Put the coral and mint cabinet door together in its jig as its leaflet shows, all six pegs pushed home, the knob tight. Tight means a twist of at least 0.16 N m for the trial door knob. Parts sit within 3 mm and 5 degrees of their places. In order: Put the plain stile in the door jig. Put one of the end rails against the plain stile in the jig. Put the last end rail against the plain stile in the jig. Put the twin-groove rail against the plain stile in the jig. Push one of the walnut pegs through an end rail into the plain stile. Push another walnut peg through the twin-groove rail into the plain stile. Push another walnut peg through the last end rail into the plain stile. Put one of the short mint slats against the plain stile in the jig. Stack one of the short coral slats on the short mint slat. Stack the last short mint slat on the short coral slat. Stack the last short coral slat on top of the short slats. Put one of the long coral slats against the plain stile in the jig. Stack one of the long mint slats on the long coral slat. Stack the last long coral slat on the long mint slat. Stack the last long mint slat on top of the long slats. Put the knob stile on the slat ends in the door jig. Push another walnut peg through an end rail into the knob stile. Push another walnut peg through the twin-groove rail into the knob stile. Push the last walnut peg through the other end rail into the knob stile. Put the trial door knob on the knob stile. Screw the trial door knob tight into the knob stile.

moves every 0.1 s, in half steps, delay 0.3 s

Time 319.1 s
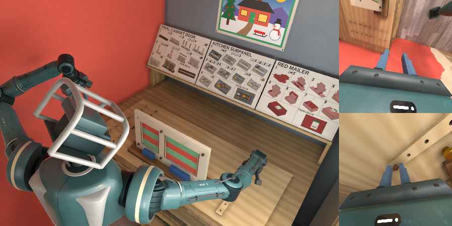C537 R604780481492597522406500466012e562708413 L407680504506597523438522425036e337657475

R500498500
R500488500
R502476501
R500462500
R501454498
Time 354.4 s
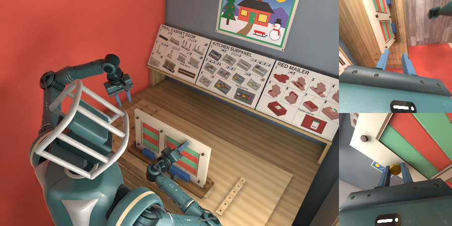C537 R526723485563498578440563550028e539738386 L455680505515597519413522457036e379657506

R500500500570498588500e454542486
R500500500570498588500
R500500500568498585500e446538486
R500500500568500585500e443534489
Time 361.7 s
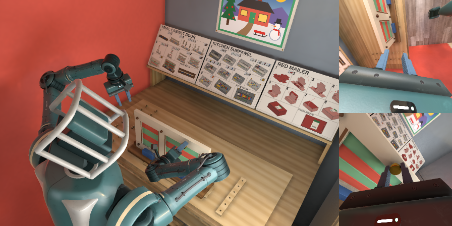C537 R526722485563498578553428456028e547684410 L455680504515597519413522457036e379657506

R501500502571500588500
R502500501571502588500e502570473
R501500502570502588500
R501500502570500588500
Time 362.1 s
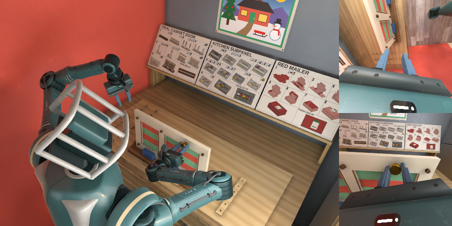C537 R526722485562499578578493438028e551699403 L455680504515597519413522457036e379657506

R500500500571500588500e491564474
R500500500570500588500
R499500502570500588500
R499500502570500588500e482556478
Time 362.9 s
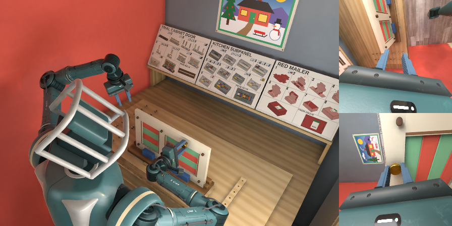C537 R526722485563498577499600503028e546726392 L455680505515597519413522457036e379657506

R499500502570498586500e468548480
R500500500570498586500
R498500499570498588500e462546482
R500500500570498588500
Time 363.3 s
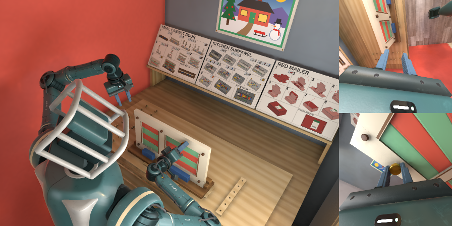C537 R526723485563498577443566549028e540737387 L455680505515597519413522457036e379657506

R499500502570498588500e455544484
R499500502570498588500
R499500502570498586500e448540484
R500500500570498586500
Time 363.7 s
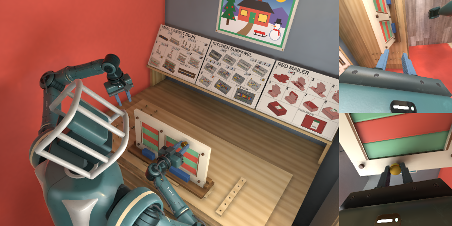C537 R526723485563499577424478562028e530747383 L455680505515597519413522457036e379657506

R500500500570498586500e443534487
R500500500569498583500
R499500502560498572500e446526492
R499500502546500556513
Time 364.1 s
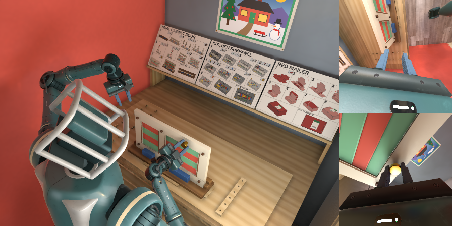C537 R525723485563499577454419536028e518755380 L455680505515597519413522457036e379657506

R502500501526500531500
R502500501
hold
hold
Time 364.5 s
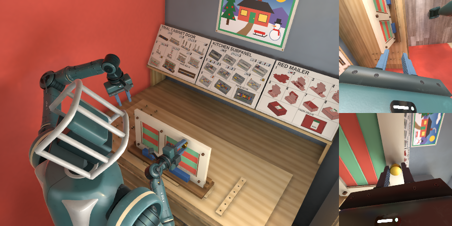C537 R525723486563499577492400505041e508760380 L455680505515597519413522457036e379657506

hold
hold
hold
R498500499497500497500
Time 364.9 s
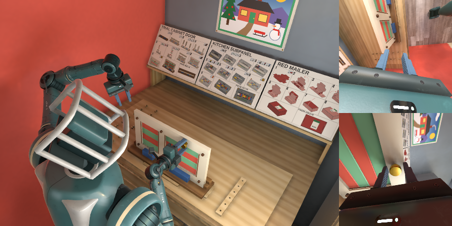C537 R525723486563498577492400504041e508760379 L455680505515597519413522457036e379657506

R498500499484500478500e523492501
R500500500465500456500
R502502501449502434500e555476506
R500500500436502422500
R500500500430502414500e563464513
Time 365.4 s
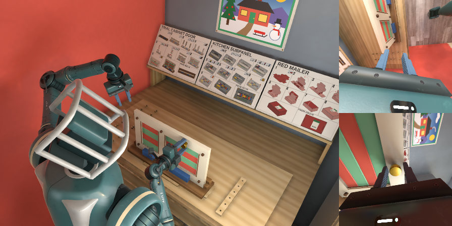C537 R525723486563498578481403513041e513758380 L455680505515597519413522457036e379657506

R498500499429502412500
R500500500430502414500e556458515
R500500500431502417500
R500500500430500414500e551454518
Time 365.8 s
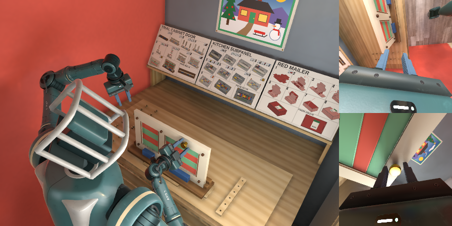C537 R525723485563498577435445552041e525751382 L455680505515597519413522457036e379657506

R500500500430500412500
R500498500430502412500e542452519
R500500500430502414500
R500500500429502412500e535448523
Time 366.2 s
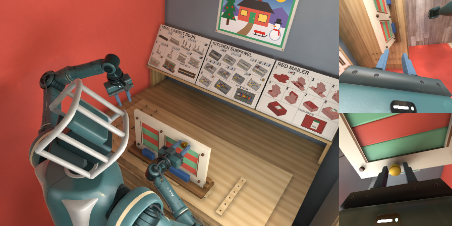C537 R526723485563498578427533560041e536741385 L455680505515597519413522457036e379657506

R500500500430502412500
R500500500430502414500e529446523
R500500500430502414500
R500500500430502412500e522444525
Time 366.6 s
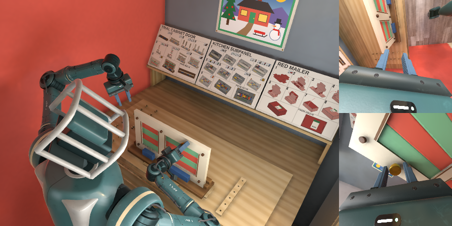C537 R526723485563498578464588532041e544731389 L455680505515597519413522457036e379657506

R500502500430502412500
R500500500430502414500e517440526
R500500500430500414500
R500500500430500412500
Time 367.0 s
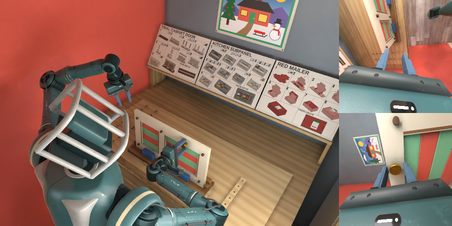C537 R526723485563498577526595481041e549719395 L455680505515597519413522457036e379657506

R500500500432502413500e503436532
R500500500432502415500
R498500499430502414500
R500502500430502412500
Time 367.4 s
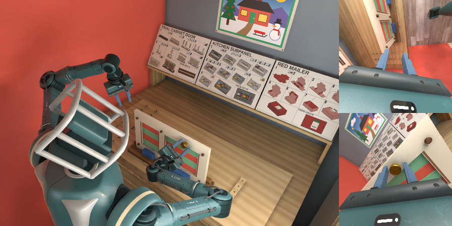C537 R526722485563498578574530440041e551706400 L455680505515597519413522457036e379657506

R500500500430502412500e485428535
R500500500430502412500
R500500500430502414500
R501500498430502414500
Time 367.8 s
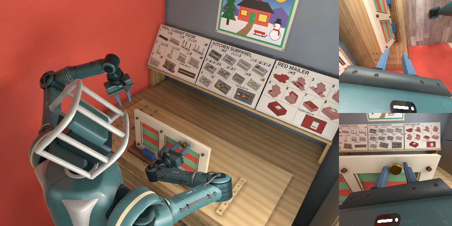C537 R526723485563498577570460441041e549691407 L455680505515597519413522457036e379657506

R501500498430502412500
R500502500430502414500
R502500501432502415500
R502500501440500428500
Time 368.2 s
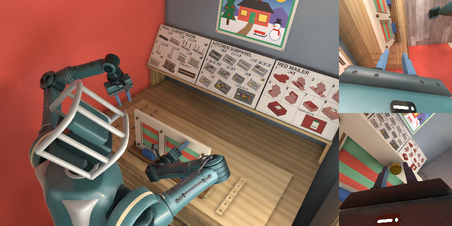C537 R526722485563498578516403484041e543677414 L455680505515597519413522457036e380657506

R501500498454500444500
R501500498476502470500
R500500500491502489500
hold
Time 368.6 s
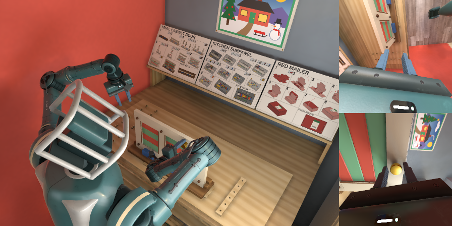C537 R527722485563498578468408524041e533665420 L455680505515597519413522457036e380657506

R500500500501500502460
hold
hold
hold
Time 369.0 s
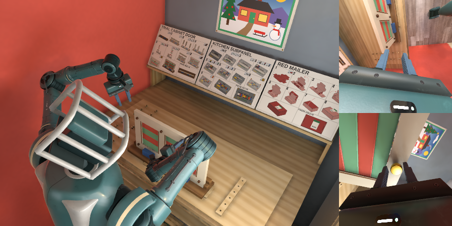C537 R526722485563498577460414531041e532664421 L455680505515597519413522457036e380657506

hold
hold
R502504501515500521500
R502504501533500543500
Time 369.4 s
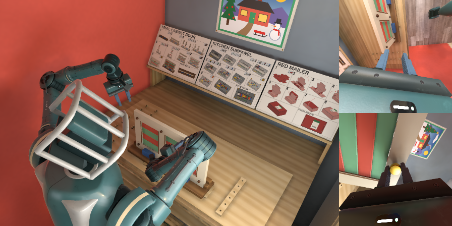C537 R526722485563498577460413530028e532664421 L455680505515597519413522457036e380657506

R500504500549498565500
R500502500562498579500
R499502502566500587500
R499502502566500585500
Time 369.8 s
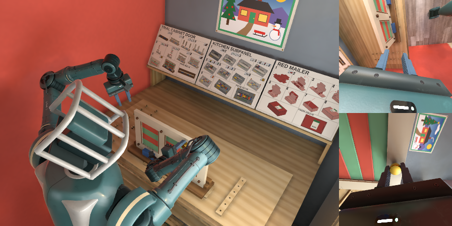C537 R526722485563498578485402509028e538669418 L455680505515597519413522457036e380657506

R499502502568500587500
R499500502568498585500e528566469 Le499500502
R501500502568498585500
R499500502568500585500
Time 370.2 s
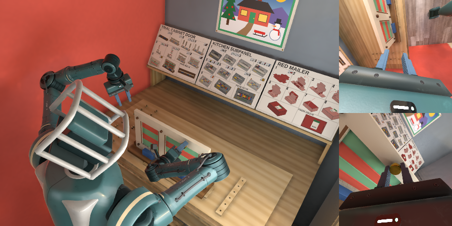C537 R526722485563499577544419462028e547684411 L455680504515597519413522457036e380657506

R500500500568500585500
R502500501569502583500e506564475
R501498502567502583500
R499498502566500585500
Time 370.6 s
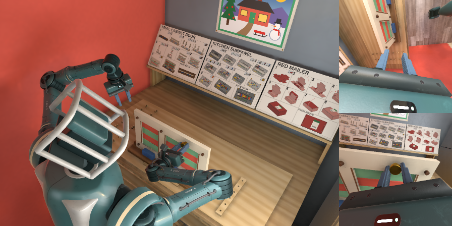C537 R526722485562499578577486438028e551698403 L455680504515597519413522457036e380657506

R500500500566500585500
R500500500567500583500e490556476
R500500500567500583500
R500500500566500585500
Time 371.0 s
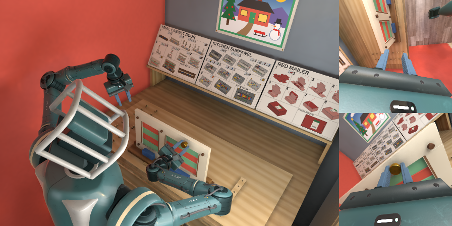C537 R526723485563499578562561451028e550712397 L455680505515597519413522457036e380657506

R500500500566498585500e482554478
R500500500567498583500
R500500500567498583500e477548480
R499500502566500585500
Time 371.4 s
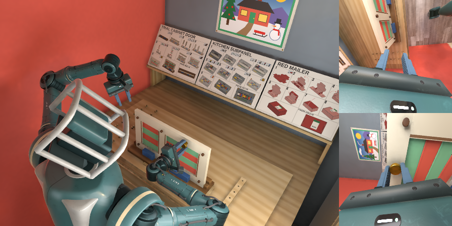C537 R526723485563499577510599494028e547724392 L455680505515597519413522457036e380657506

R499500502566498585500
R500500500567498583500e468548480
R500502500567498583500
R499502502568498585500e462544482
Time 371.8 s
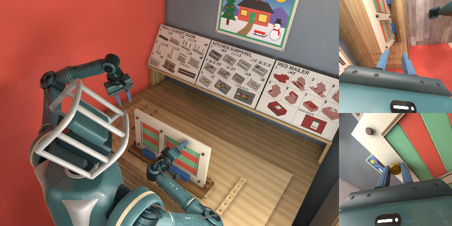C537 R526723485563498577452578541028e541735388 L455680505515597519413522457036e380657506

R499502502568498585500
R499502502566498585500e457542485
R499502502566498585500
R499502502567498583500e450538487
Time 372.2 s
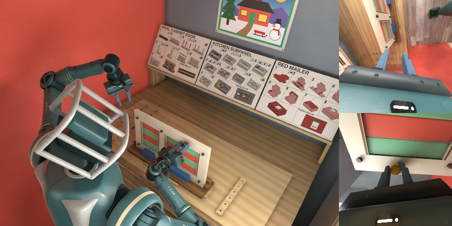C537 R526723486563498577423509563028e533745384 L455680504515597519413522457036e380657506

R499502502567498583500
R499502502568498585500e443534489
R499502502567498583500
R499502502566498580500e438528492
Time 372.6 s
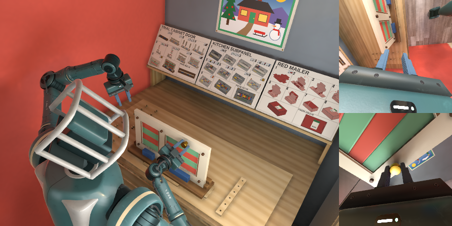C537 R526723486563498577440435547028e522753381 L455680504515597519413522457036e380657506

R499502502556498569500
R499500502546498556500e457516496
R499500502526500531500
R499500502511500512500
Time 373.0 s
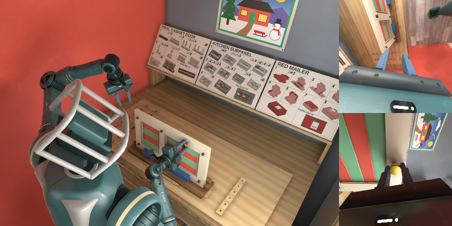C537 R526723486563499577494400504028e509759379 L455680504515597519413522457036e380657506

hold
hold
R499500502502500501513
hold
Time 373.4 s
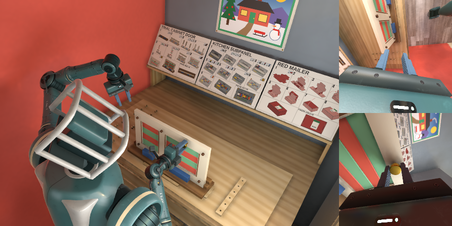C537 R526723486563499577503400496028e506760379 L455680504515597519413522457036e380657506

hold
hold
R500500500493500489500
R500500500480500475500
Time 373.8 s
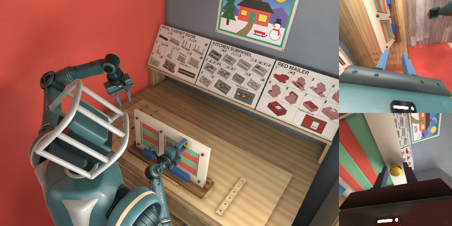C537 R525723486563499577503400496041e506760379 L455680505515597519413522457036e380657506

R500500500467500459500e539486503
R500498500456500445500
R500500500453500442500
R500500500459502450500e542480506
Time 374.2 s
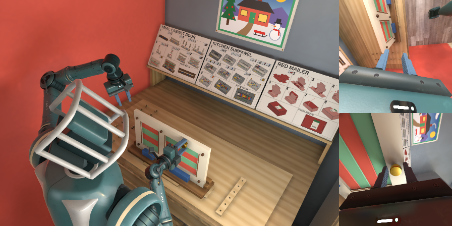C537 R525723486563498577481403514041e510759379 L455680505515597519413522457036e380657506

R500500500473502465500
R502500501488500484500
hold
hold
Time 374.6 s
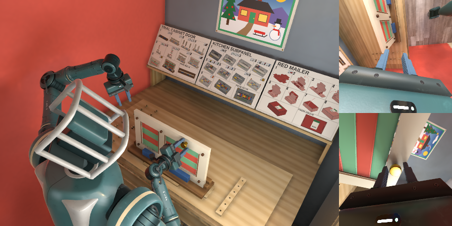C537 R526723486563498577453419536041e518755380 L455680505515597519413522457036e380657506

R500500500499500502460
hold
hold
hold
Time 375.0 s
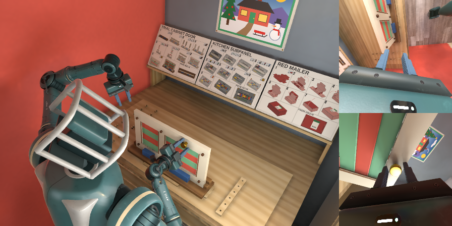C537 R526723486563499577452421537037e519755380 L455680505515597519413522457036e380657506

hold
hold
R500500500507500506500
R500500500517500520500
R499500502531500536500
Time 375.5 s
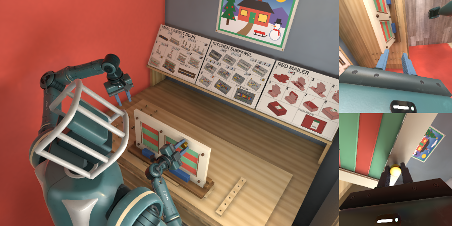C537 R526723486563499577452420538028e519755381 L455680505515597519413522457036e380657506

R499500502541498550500e462518495
R500500500541498552500
R500500500536498546500
R500502500526500533500e476508497
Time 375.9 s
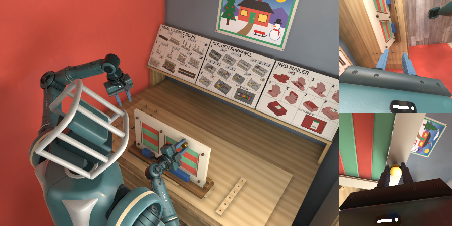C537 R526723486563498577470407522029e513758380 L455680505515597519413522457036e380657506

hold
R500500500
hold
hold
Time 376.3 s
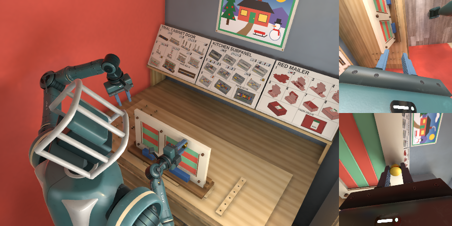C537 R526723486563498578492400504028e509759379 L455680505515597519413522457036e380657506

R500500500503500503518
hold
hold
hold
hold
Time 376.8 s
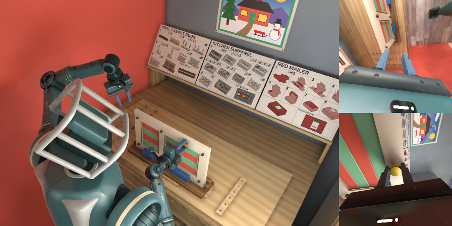C537 R526723486563498578493400503038e509759379 L455680505515597519413522457036e380657506

hold
hold
R482502478
R468502455498500499500
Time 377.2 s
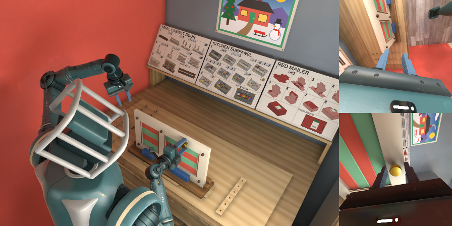C537 R526723486563498578493400503046e508759379 L455680505515597519413522457036e380657506

R470498447494496500500
R485496452487492500500e516500467
R511494464479488502500e545490476
R530490476473482500500e567476485
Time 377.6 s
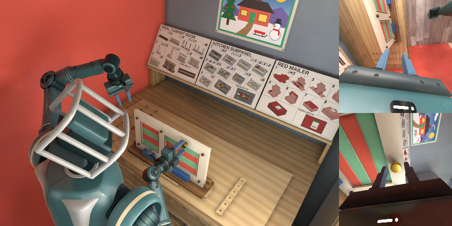C537 R521723480563499578493400504046e506761373 L455680505515597519413522457036e380657506

R537484480469478499500e581466489
R538484478468476501500e587458489
R535484479468476501500
R535482479469474499500
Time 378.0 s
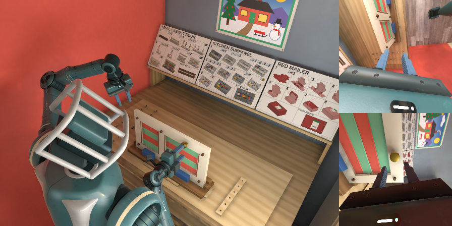C537 R525721472552515584492403523046e519757369 L455680505515597519413522457036e380657506

R534480483471474500500
R534474485473472500500
R528470492472472502500
R524466497472472502500
